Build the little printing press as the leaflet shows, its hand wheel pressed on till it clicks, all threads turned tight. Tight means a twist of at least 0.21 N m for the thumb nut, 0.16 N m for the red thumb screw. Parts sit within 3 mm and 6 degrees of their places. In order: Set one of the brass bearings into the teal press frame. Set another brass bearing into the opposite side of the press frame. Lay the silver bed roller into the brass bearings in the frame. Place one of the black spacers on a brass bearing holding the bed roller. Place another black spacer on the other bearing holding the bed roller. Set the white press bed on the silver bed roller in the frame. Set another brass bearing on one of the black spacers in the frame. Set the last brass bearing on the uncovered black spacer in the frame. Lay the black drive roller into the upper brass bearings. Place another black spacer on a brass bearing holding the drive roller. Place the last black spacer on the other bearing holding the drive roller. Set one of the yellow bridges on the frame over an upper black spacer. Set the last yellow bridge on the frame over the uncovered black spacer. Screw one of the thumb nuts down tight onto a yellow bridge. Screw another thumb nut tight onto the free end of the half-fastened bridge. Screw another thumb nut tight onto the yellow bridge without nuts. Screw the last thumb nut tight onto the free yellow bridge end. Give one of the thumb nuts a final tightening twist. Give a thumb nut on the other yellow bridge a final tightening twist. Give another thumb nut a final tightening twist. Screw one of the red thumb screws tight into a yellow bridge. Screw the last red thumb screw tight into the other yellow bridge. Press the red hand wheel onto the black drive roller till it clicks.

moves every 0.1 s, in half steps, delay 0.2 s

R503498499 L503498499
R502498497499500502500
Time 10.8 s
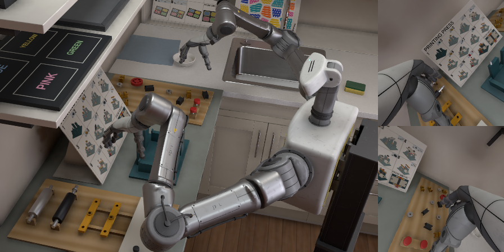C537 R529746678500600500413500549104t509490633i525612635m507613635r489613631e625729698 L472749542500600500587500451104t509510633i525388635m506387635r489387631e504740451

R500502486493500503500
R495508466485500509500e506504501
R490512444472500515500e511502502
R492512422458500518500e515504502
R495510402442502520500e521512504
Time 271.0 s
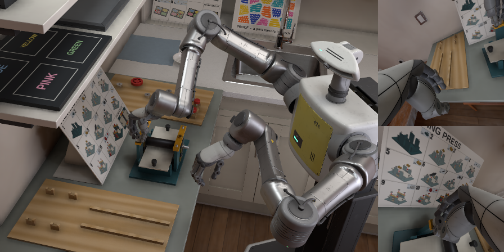C537 R478777591500600500434500575018t516533634i527568636m507567635r489546560e533690644 L537766531500600501596500529030t515472634i525426635m507427635r489426631e588730453

R501498498500544500500t501523492m499491496
Rt502524491i497489496
R503498502t502525491i497489496m499487495
Rt502528489i497487495m500485493
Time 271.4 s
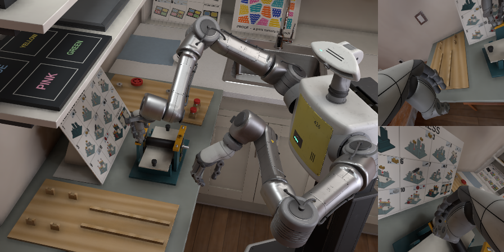C537 R477777591500600500466500594019t516533634i526567635m507569636r489546560e532691635 L537767530500600501596500529030t515472634i525426635m507427635r489426631e588730453

Rt502528490m500485494
Rt501513496i499494498m500493497
Rt500499500i500501500m499500500
Rm499501500
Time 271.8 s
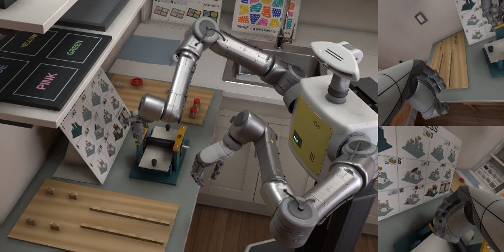C537 R477777591500600500468500595019t516533634i526567635m507569635r489546560e532691635 L537767530500600501596500529030t515472634i525426635m507427635r489426631e588730453

Ri500501500
Rt500500499m500501500
Rt500499500i500501500m500502500
Rt499495500i500506500m500505500r500499502
Rt499495500i499507500r500499505
Rt499497500i499504500r500499506
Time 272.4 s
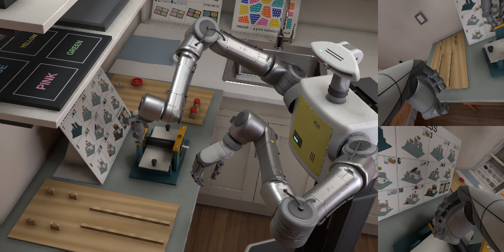C537 R477777591500600500468500595025t515530634i526570635m507572636r489546560e532691635 L537767530500600501596500529030t515472634i525426635m507427635r489426631e588730453

Rr500499506
R502488501i500499500m500499500r500499505
R502472501t500499500i501500500m500501500r500499504
R501452517t499496500i500504500m500503500r500499503
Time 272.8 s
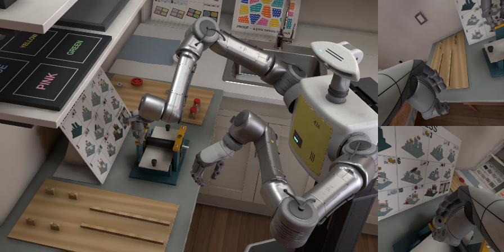C537 R477777591500600500468500595033t515526634i525575635m506576636r489544568e532691635 L537767530500600501596500529030t515472634i525426635m507427635r489426631e588730453

R499436539500496500500i500504500
R494444574500490500500e519474559
R487468603500486500500e522484585
R485490618500482500500e520500600
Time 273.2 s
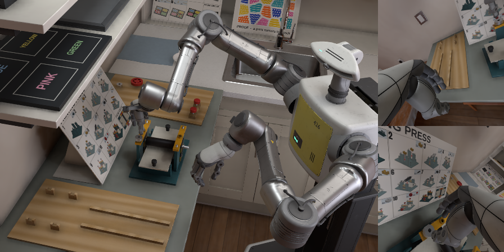C537 R477766596500600500466500594039t514523634i526578635m507578636r489543571e534687639 L537767530500600501596500529030t515472634i525426635m507427635r489426631e588730453

R483500621500478500500e524508605
R483506621500476500500e528516602
R484508620500476500500e531522597
R484510620502476501500e534526592
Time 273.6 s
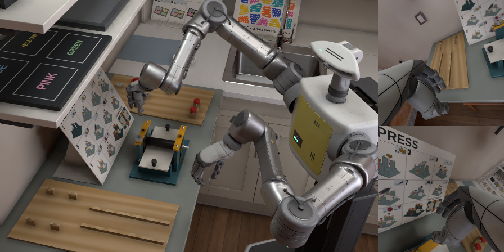C537 R473764621500600500452500588040t514523634i526579635m507578636r489543571e540685661 L537767531500600501596500529030t515472634i525426635m507427635r489426631e588730453

R483512617502476501500e535534591
R481516616499476502500e535548591
R479516617499476502500
R476516617499476502500
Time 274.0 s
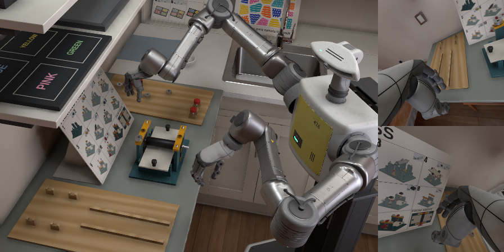C537 R468767647501600500437500578040t514522634i526579635m507578636r489543571e548690683 L537766531500600501596500529030t515472634i525426635m507427635r489426631e588730453

R476516617499476502500
R475518614501476503500
R474518613501476503500
R472520612501478503500
